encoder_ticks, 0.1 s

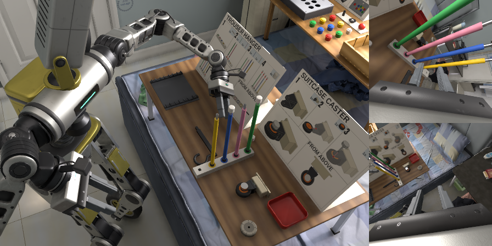R joints 85 70 -29 119 -78 103 23, 376 -278 760, 57 30 -77, 48 -88 1, 38. L joints 1 79 -13 104 131 -44 163, 445 298 479, 46 -73 -50, -32 -66 68, 34. Torso joints 396. Base. Camera 681 -559 1455, -27 59 -76, 91 42 0
3020,2845,1715,3401,1160,3216,2309,38,2063,2944,1904,3235,3535,1542,3903,34,396,0,0,2048

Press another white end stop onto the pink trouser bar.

3020,2845,1714,3400,1160,3216,2308,38,2230,2899,1818,3152,3402,1401,3932,34,396,0,0,2048
